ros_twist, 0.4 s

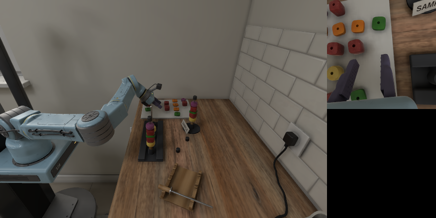R 648 215 74, 74 9 -67, 12 -99 0, 40. Camera 669 -560 503, 0 87 -50, 100 0 1

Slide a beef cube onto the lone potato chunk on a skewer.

twist: {linear: {x: 0.032, y: 0.093, z: -0.007}, angular: {x: 0.00, y: 0.00, z: 0.05}}
gripper: {position: 0.040}
